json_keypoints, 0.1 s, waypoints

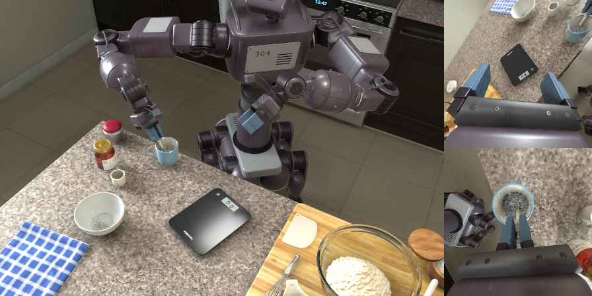R 378 -460 1014, 39 32 -86, 64 -77 0, 9. L 572 -195 1191, 25 -80 -55, -84 10 -53, 94. Camera 1520 -473 2044, -70 15 -70, 20 98 1
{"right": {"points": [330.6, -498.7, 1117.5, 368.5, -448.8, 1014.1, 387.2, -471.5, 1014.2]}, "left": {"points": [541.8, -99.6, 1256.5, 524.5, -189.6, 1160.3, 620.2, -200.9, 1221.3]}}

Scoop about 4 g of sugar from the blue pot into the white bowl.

{"right": {"points": [302.7, -524.7, 1105.3, 360.2, -463.9, 1018.7, 372.9, -479.3, 1018.7]}, "left": {"points": [541.5, -100.0, 1257.4, 523.7, -189.7, 1161.0, 619.5, -201.4, 1221.7]}}
